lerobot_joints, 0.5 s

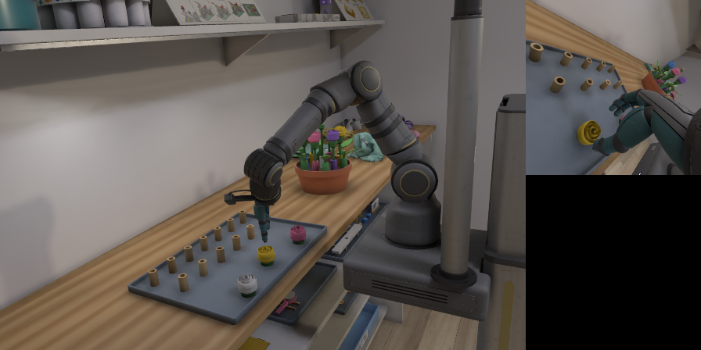R joints -16 23 46 106 -48 85 138, 346 237 91, 0 0 -100, 52 -86 0, 53, tips 13 6 104, 20 72 105, 6 72 105. Torso joints 539. Base. Camera -167 1029 524, 51 -81 -30, -85 -51 -8
{"j1.pos": -16.0, "j2.pos": 23.4, "j3.pos": 46.2, "j4.pos": 105.6, "j5.pos": -47.5, "j6.pos": 85.3, "j7.pos": 137.7, "grip.pos": 66, "thumb_x.pos": 12.9, "thumb_y.pos": 6.3, "thumb_z.pos": 104.5, "index_x.pos": 20.2, "index_y.pos": 72.4, "index_z.pos": 105.0, "middle_x.pos": 5.6, "middle_y.pos": 72.0, "middle_z.pos": 105.2, "t1.pos": 538.6, "forward.pos": 0.0, "left.pos": 0.0, "turn_left.pos": 0.0}

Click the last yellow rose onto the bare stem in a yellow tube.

{"j1.pos": -16.9, "j2.pos": 24.9, "j3.pos": 45.6, "j4.pos": 106.2, "j5.pos": -48.4, "j6.pos": 84.0, "j7.pos": 139.4, "grip.pos": 67, "thumb_x.pos": 13.1, "thumb_y.pos": 6.5, "thumb_z.pos": 104.5, "index_x.pos": 20.2, "index_y.pos": 72.3, "index_z.pos": 105.1, "middle_x.pos": 5.7, "middle_y.pos": 72.0, "middle_z.pos": 105.3, "t1.pos": 538.6, "forward.pos": 0.0, "left.pos": 0.1, "turn_left.pos": 0.0}
